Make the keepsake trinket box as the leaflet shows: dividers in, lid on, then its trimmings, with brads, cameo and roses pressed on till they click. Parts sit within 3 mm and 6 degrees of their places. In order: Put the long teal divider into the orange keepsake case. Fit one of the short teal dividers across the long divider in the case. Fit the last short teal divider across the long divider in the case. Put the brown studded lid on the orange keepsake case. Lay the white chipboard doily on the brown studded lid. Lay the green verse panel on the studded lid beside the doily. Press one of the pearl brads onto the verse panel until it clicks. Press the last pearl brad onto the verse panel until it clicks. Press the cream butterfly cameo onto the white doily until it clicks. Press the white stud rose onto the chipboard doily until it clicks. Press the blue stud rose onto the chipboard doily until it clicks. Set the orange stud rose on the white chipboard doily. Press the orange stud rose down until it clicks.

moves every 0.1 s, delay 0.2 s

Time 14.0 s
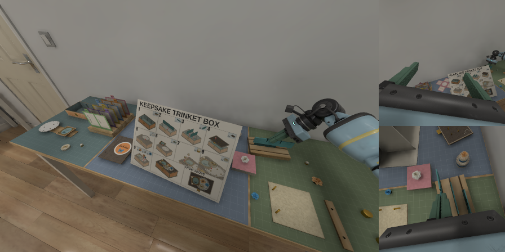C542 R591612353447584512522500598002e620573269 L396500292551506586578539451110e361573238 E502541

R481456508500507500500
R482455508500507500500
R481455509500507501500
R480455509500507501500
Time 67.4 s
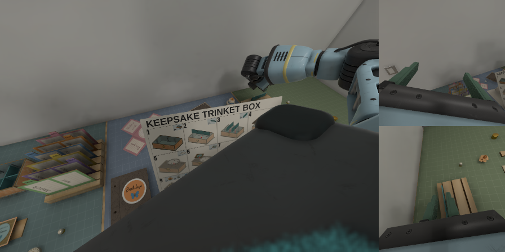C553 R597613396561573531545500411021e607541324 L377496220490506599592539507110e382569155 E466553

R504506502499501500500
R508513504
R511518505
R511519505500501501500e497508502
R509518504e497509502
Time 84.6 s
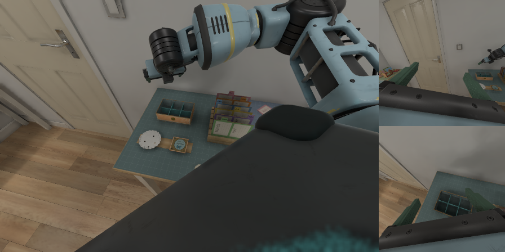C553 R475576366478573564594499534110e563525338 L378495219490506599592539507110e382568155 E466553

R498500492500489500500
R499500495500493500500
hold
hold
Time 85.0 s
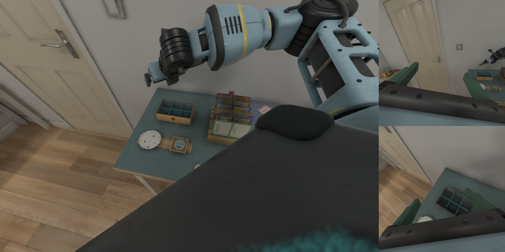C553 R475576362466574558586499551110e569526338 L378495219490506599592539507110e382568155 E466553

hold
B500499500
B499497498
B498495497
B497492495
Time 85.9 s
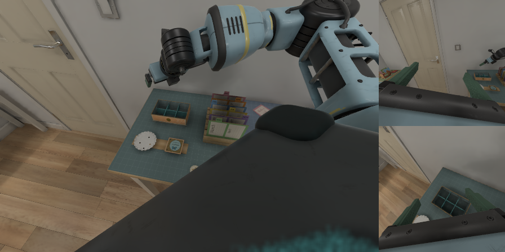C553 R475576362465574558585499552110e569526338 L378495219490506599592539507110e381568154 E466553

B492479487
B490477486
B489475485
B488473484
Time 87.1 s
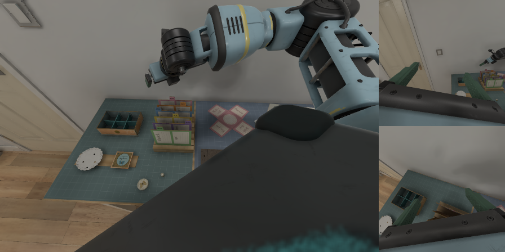C553 R475576362465574558585499552110e567526338 L378495219490506599592539507110e380568153 E466553

B484461476
B483461476
B483460476
B483460476
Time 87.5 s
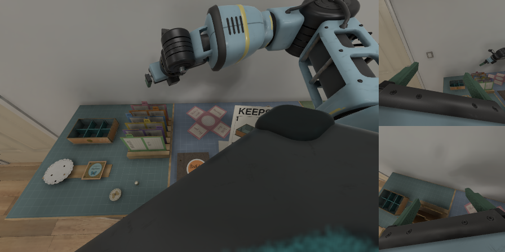C553 R475576362465574558585499552110e567526338 L378495219490506599592539507110e380568153 E466553

B483461476
B483461476
B484462476
B484462477
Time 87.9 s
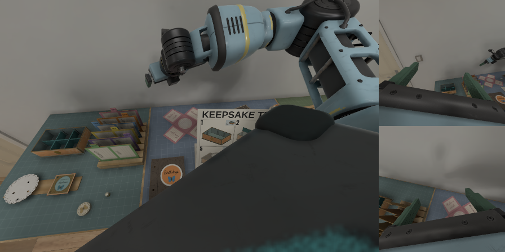C553 R475576362465574558585499552110e567526337 L378495219490506599592539507110e380568153 E466553

B484463477
B485464478
B485466479
B486467480
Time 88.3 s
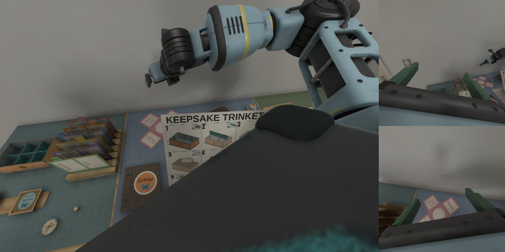C553 R475576362465574558585499552110e567526338 L378495219490506599592539507110e380568153 E466553

B487469481
B487470482
B488472483
B489474484
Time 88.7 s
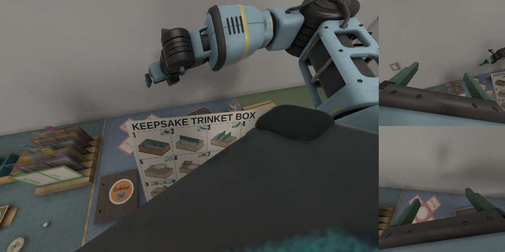C553 R475576362465574558585499552110e567526338 L378495219490506599592539507110e380568154 E466553

B490476485
B491478487
B492481488
B493484490
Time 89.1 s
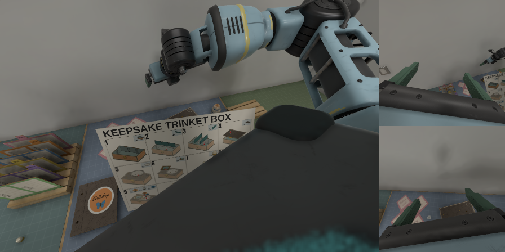C553 R475576362465574558585499552110e568526338 L378495219490506599592539507110e381568154 E466553

B494486491
B495488493
B497491495
B498494496
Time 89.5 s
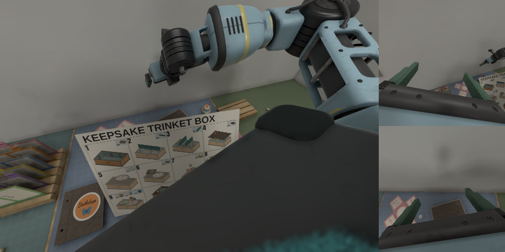C553 R475576362465574558585499552110e569526338 L378495219490506599592539507110e381568154 E466553

B499496498
hold
hold
hold
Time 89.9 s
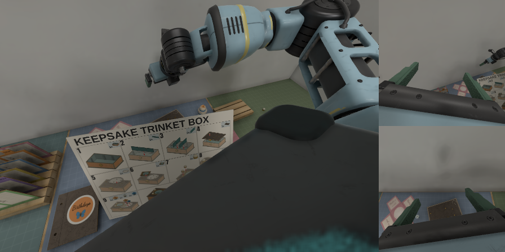C553 R475576362465574558585499552110e570526338 L378495219490506599592539507110e382568155 E466553

R499500497500496500500
R499500494500491500500
R500500491500488500500
R499500490500486500500
R498501489500485500500
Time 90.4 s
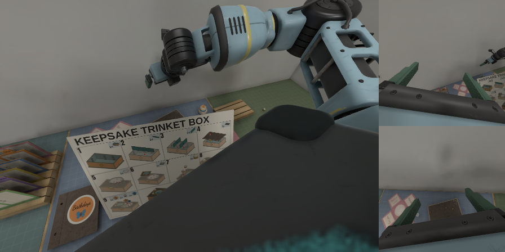C553 R474576361461574556582499558110e572527337 L378495219490506599592539507110e382568155 E466553

R498503488500484500500
R499510488500484500500
R500518488500484500500e512507498
R501528489500485500500e510511499
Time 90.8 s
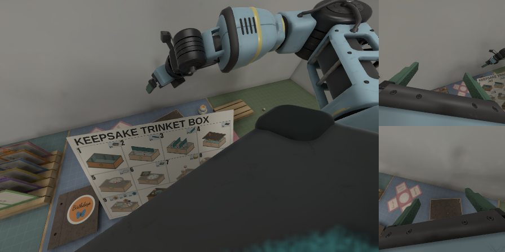C553 R474577356450574546567499574110e578528337 L378495219490506599592539507110e382568155 E466553

R501536489500487500500e506516500
R501542490499488500500e505519500
R501542491500488501500e503517500
R503547491500489500500
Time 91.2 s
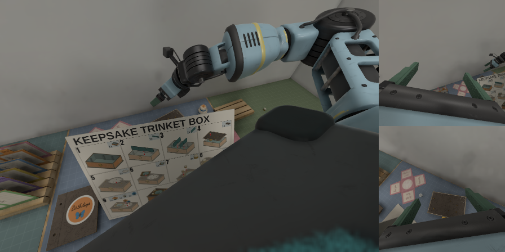C553 R474588350442574534549499587110e582533336 L378495219490507599592539507110e382567154 E466553

R503544490500490500500
R501534493500491500500
R502529494500493500500
R501515496500496500500
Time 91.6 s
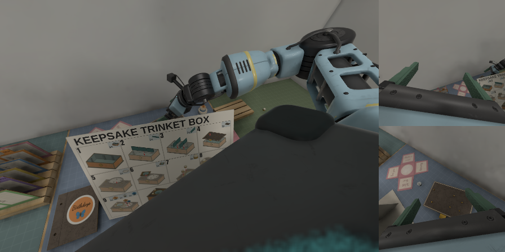C553 R475607346436573523534499594110e583542336 L378495219490506599592539507110e382568155 E466553

R500505499
hold
R500500500
R500501500
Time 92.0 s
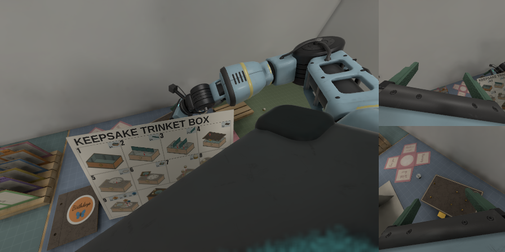C553 R475615345435574519527499596110e582545336 L378495219490506599592539507110e382568155 E466553

R496507501e493500502
R491513503
R488518504499501501500
R488521504
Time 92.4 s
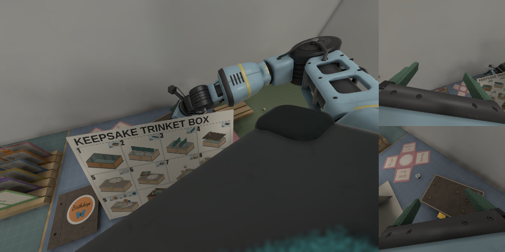C553 R474617345435574519527499596110e581545337 L378495219490506599592539507110e382568155 E466553

R490520503
R493517502
R496513501
R498508501
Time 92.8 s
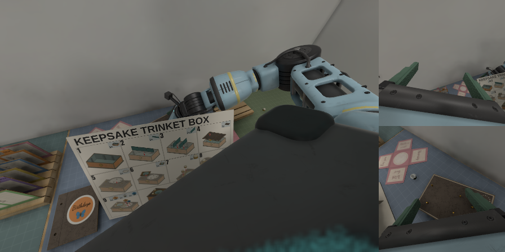C553 R469625347435573519528501596110e575551338 L378495219490506599592539507110e382568155 E466553

hold
R500501500
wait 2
R500500500500500500479
hold
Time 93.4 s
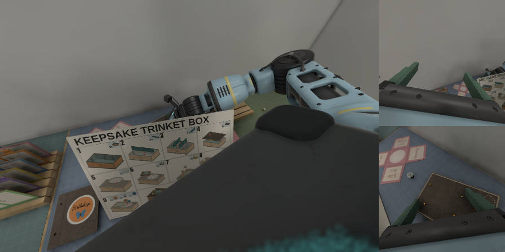C553 R468628347435573519528501596110e573554338 L378495219490506599592539507110e382568155 E466553

hold
hold
R500499500
R500495500
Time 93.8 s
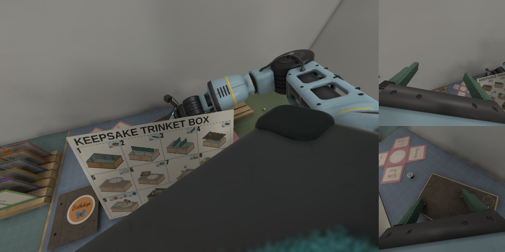C553 R468628347435573519528501596093e573554338 L378495219490506599592539507110e382568155 E466553

R500489500
R500483500e501486501
R500480500
R500480501
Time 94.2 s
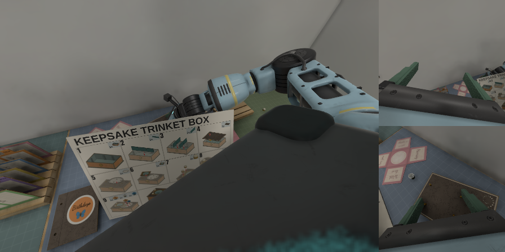C553 R468626347435573519528501596092e574552338 L378495219490506599592539507110e382568155 E466553

R500483500
R500489500
R500496500
hold
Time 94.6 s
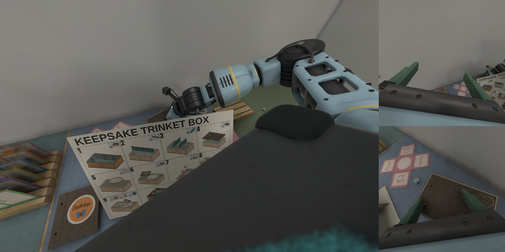C553 R468618347435573519528501596092e575547338 L378496219490506599592539507110e382568155 E466553

hold
R500487499500501500500
R499473498500503500500e504487500
R499461497501505501500e505481500
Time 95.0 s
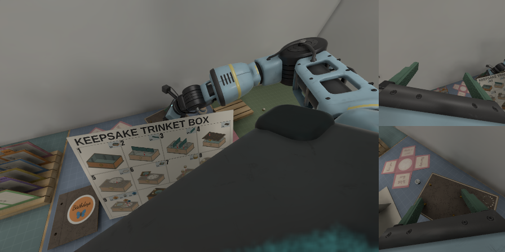C553 R468617347435573519528501596092e575547338 L378496219490506599592539507110e382568155 E466553

R500455496501506501500e506479499
R499449496500506501500e505478498
R499447496500507501500e502475497
R499448495500507500500
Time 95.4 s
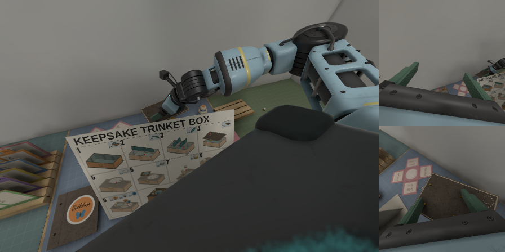C553 R468598346435572524535500594092e577539338 L378495219490506599592539507110e382568154 E466553

R499447496501506500500
R499449495501506501500
R499447496501506501500e498475495 Le500500499
R499448499500506500500e495474495
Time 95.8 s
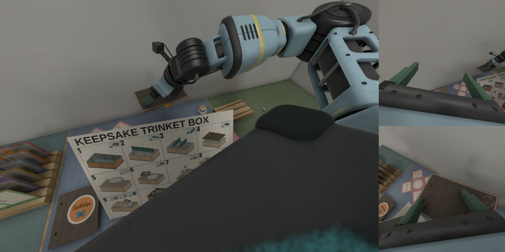C553 R468577344438572531544500590092e578529337 L378496219490506599592539507110e382568155 E466553

R497450502500505500500e495476495
R493455505e493477495
R488461505500501500500
R485469505500501500500
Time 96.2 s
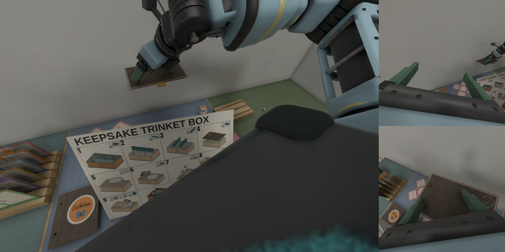C553 R467554344440571536551500586092e577519335 L378495219490506599592539507110e382568155 E466553

R485478503500501500500
R491488501
R497496500
hold
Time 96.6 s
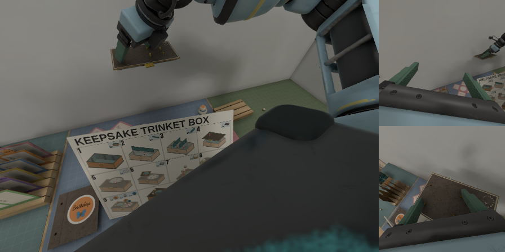C553 R461542345441572537553500585092e571512334 L378496219490506599592539507110e382568155 E466553

hold
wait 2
B500502500
B500504499
B500505499
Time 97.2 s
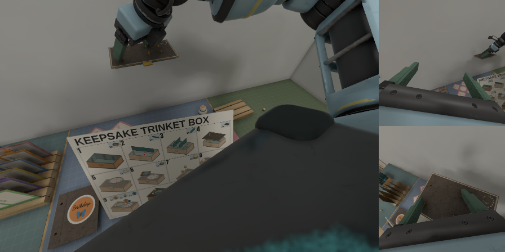C553 R461542345441571537553500585092e570511333 L378496219490506599592539507110e382568155 E466553

B500506499
B500507499
B500508499
B500510499
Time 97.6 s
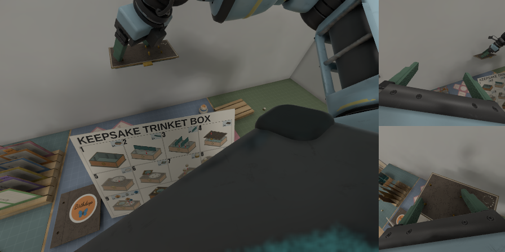C553 R461542345441571537553500585092e570511333 L378496219490506599592539507110e382568155 E466553

B500512498
B499513498
B499514498
B500515498
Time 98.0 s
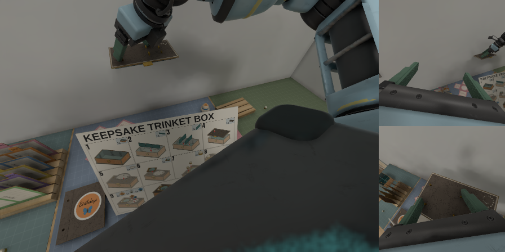C553 R461542345441571537553500585092e570511333 L378496219490506599592539507110e382568155 E466553

B500516497
B500517497
B500519497
B500520497
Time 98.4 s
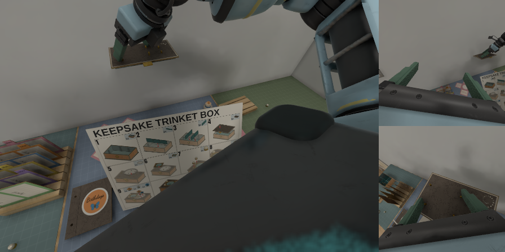C553 R461542345441571537553500585092e570511333 L378496219490506599592539507110e382568155 E466553

B500521497
B499522497
B499524496
B500525496
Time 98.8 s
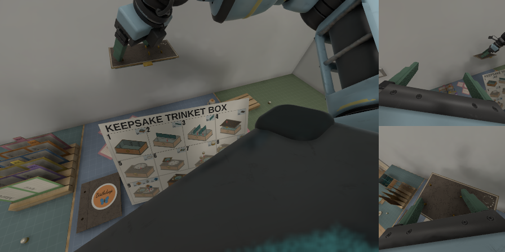C553 R461542345441571537553500585092e570511334 L378496219490506599592539507110e382568155 E466553

B500526496
B500526496
B500527496
B499529496
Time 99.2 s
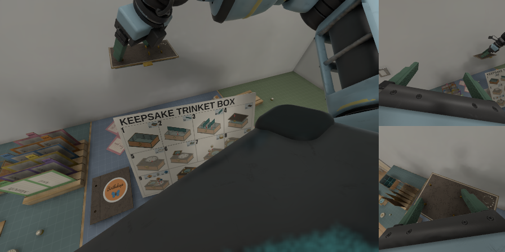C553 R461542345441571537553500585092e570511334 L378496219490506599592539507110e382568155 E466553

B499530495
B500531495
B500532495
B499532495
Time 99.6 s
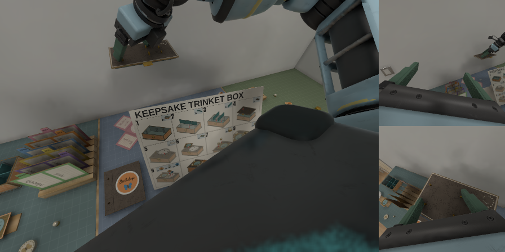C553 R461542345441571537553500585092e570511333 L378496219490506599592539507110e382568155 E466553

B499533495
B500534495
B500535495
B500535495
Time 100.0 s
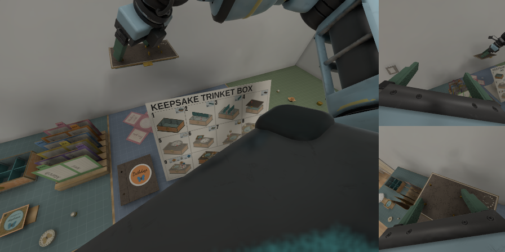C553 R461542345441571537553500585092e570511333 L378496219490506599592539507110e382568155 E466553

B499536495
B499537494
B500537494
B500538494
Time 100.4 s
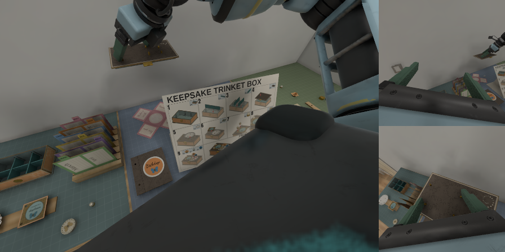C553 R461542345441571537553500585092e570511333 L378496219490506599592539507110e382568155 E466553

B500539494
B499539494
B499539494
B499540494
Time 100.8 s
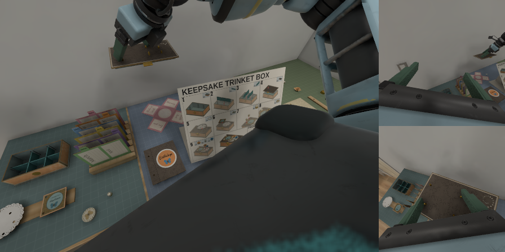C553 R461542345441571537553500585092e570511333 L378496219490506599592539507110e382568155 E466553

B500540494
B500540494
B500541494
B499541494
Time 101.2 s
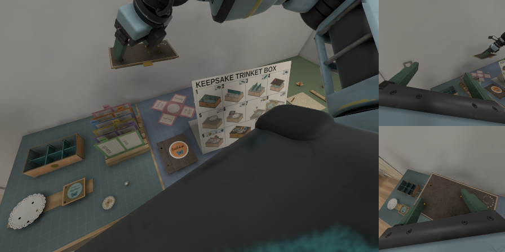C553 R461542345441571537553500585092e570511334 L378496219490506599592539507110e382568155 E466553

B499541494
B500541493
B500541493
B500541494
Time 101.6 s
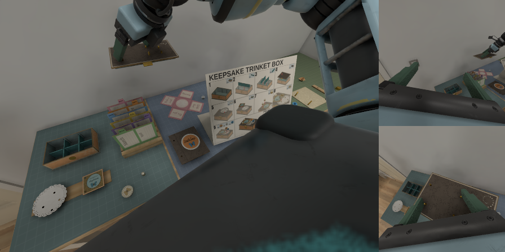C553 R461542345441571537553500585092e570511334 L378496219490506599592539507110e382568155 E466553

B499541494
B499542494
B499542494
B500541494
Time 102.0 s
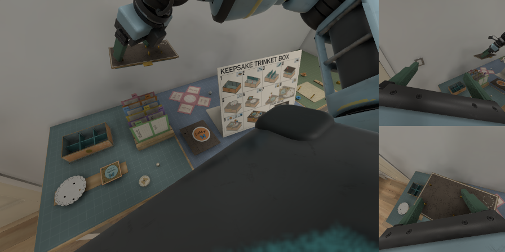C553 R461542345441571537553500585092e570511333 L378496219490506599592539507110e382568155 E466553

B500540493
B500540493
B499541494
B499541494
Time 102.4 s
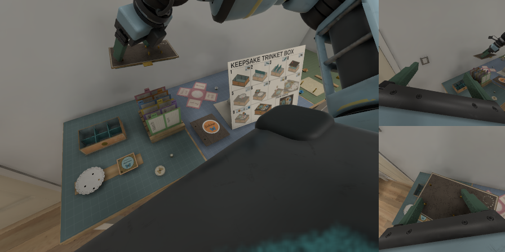C553 R461542345441571537553500585092e570511334 L378496219490506599592539507110e382568155 E466553

B500540494
B500539494
B499538494
B499538494
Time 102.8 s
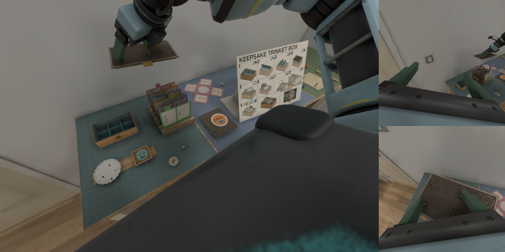C553 R461542345441571537553500585092e570511334 L378496219490506599592539507110e382568155 E466553

B500538494
B500538495
B500537495
B499536495
